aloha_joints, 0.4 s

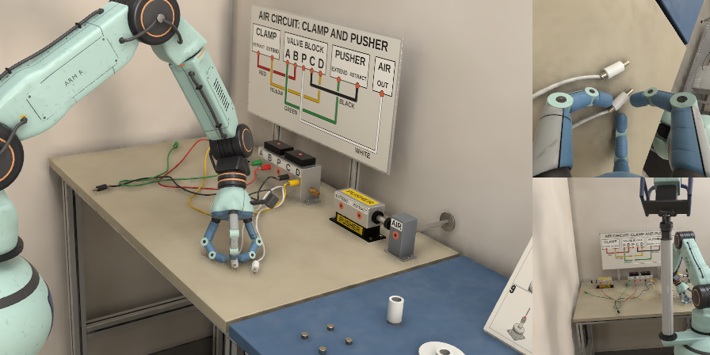R joints -6 43 99 144 -58 31, 427 -77 9, -27 -51 -81, -96 5 28, 28, tips 0 -22 132, 19 11 132, -19 11 133. Torso joints 278. Base. Camera -275 -1205 671, 53 78 -34, 83 -55 4
[-0.098, 0.751, 1.722, 2.516, -1.009, 0.539, 0.19, 0.000, -0.022, 0.132, 0.019, 0.011, 0.132, -0.019, 0.011, 0.133, 0.278, 0.000, 0.000, 0.000]

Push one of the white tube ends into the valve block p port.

[-0.099, 0.750, 1.718, 2.518, -1.013, 0.536, 0.13, 0.000, -0.017, 0.132, 0.015, 0.009, 0.132, -0.015, 0.009, 0.133, 0.278, 0.000, 0.000, 0.000]
